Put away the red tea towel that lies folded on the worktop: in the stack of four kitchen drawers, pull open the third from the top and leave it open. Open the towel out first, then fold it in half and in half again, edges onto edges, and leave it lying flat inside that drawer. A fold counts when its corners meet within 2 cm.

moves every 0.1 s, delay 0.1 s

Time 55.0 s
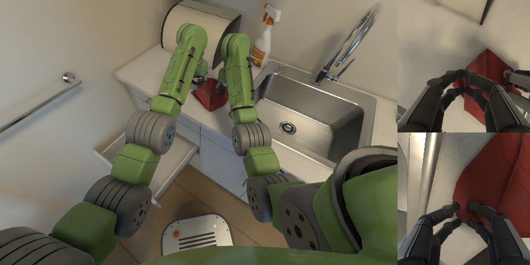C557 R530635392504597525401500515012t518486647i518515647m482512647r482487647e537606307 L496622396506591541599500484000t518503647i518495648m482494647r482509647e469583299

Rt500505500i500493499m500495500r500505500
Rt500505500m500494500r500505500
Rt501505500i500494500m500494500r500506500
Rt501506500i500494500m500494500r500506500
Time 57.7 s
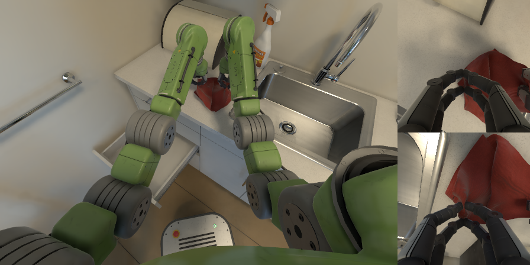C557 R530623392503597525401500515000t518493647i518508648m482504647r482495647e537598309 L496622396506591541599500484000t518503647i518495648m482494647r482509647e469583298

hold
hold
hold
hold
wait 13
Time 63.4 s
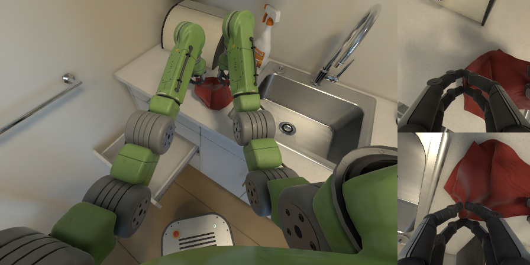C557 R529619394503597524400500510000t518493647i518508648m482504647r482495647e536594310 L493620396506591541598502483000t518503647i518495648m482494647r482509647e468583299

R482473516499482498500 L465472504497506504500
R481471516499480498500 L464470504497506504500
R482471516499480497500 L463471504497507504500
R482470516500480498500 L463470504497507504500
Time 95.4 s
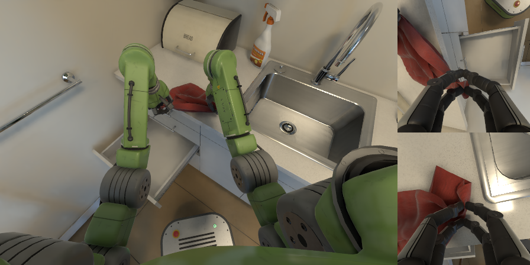C557 R518632363508597524569512428000t519494647i518509648m482504647r482495647e534604282 L462620352502596529430522433000t518503647i518495648m482494647r482508647e453605272

Rt500487500i500510499m500515499r500486499
Rt500486500i500513499m500515500r500484500
Rt500487501i500515501r500484501
Rt500496500i500507501m500507501r500493501
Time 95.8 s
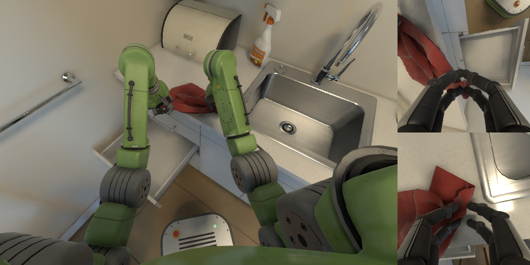C557 R518632363508597524569512428020t518481646i518517646m482516646r482483646e534604282 L462620352502596529430522433000t518503647i518495648m482494647r482508647e453605272

Ri500502500r500499500
Ri500497500m500497500r500503500
Rt500506498i500490497m500490497r500510497
Rt500511496i500484494m500483494r500516494
Rt500509497i500487495m500487495r500513495
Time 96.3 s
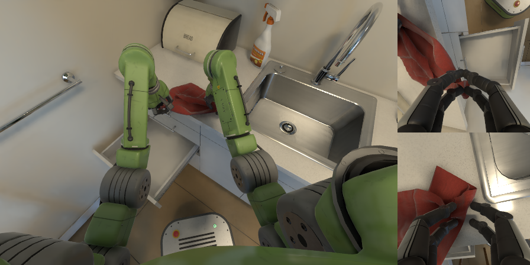C557 R518632363508597524569512428022t518480646i518518646m482516646r482482646e534604282 L462620352502596529430522433000t518503647i518495648m482494647r482508647e453605272

R501498498t500496502i500507503m500509503r500493503
R504497494501500500500m500514505r500488505
R507493491503500499500t500491503i500513504m500516504r500486504
R507484490505500498500t500490501i500512501m500513501r500488501e502505491
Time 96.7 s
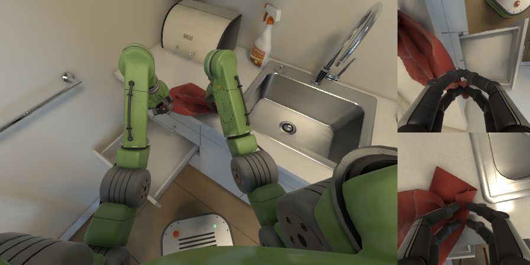C557 R518631362508597524569512428016t518483646i518515645m482515646r482484646e534604281 L462620352502596529430522433000t518503647i518495648m482494647r482508647e453605271

R505473493506500498500t500486500i500515500m500514500r500487500
R500465498505499498500t500489500i500512500
R495461507504497498500
R487466516502493497500
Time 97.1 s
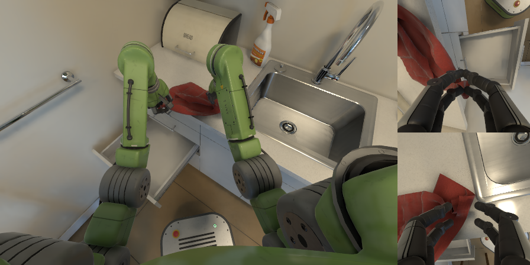C557 R520621361510594531569516430045t518469647i518530647m482531647r482470647e535602278 L462619352502596529430522433000t518503647i518495648m482494647r482508647e453604272

R481475525501489496500 L500500499
R475488531501485495500
R473497534501482495500
R471502535501480495500
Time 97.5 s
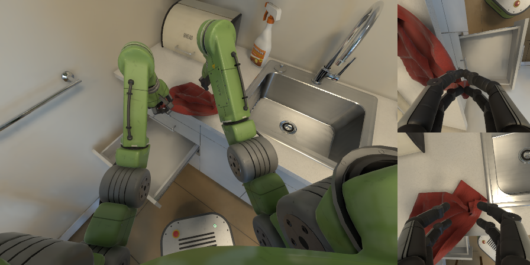C557 R513611370510593534579513441050t518467647i518533646m482533647r482467647e530594287 L462619352502596529430522433000t518503647i518495648m482494647r482508647e453604272

R472502535501480496500
R472503535501480496500
R472503535501480496500
R471503534502480497500
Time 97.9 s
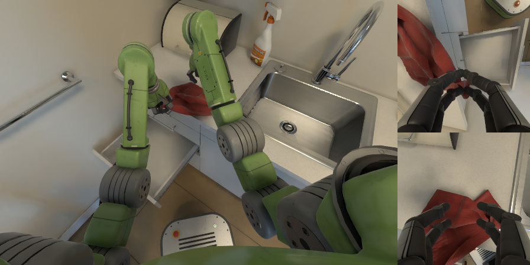C557 R502612385507593536593507464050t518467647i518533646m482533647r482467647e524590299 L462619352502596529430522433000t518503647i518495648m482494647r482508647e453604271

R472503533503481497500
R476503530503483497500
R480502525503486498500
R486501517502490499500
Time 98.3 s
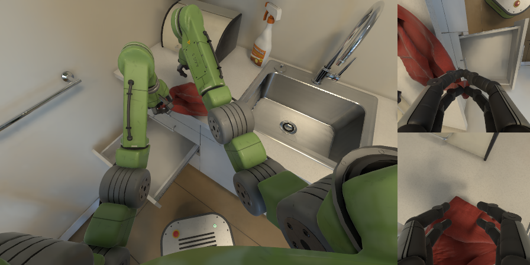C557 R491613398503592539599501490050t518467647i518533646m482533647r482467647e518584308 L462619352502596529430522433000t518503647i518495648m482494647r482508647e453604271

R492501510502494499500
R497501503
hold
R500500499501499501500
